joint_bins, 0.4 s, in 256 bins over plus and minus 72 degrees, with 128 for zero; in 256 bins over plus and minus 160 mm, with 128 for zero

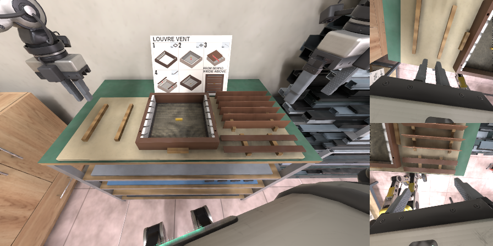R joints 36 111 -13 125 -62 100 -152, 263 -384 268, 0 0 -100, 0 -100 0, 110. L joints 112 33 -109 78 -71 87 24, 522 193 199, 0 0 -100, -29 -96 0, 20. Torso joints 391. Base. Head -17 49. Camera 115 -23 442, 63 -19 -75, -29 -96 0

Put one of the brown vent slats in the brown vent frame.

129 128 127 127 128 127 129 255 128 128 128 128 128 128 128 47 128 128 128 128 128 128
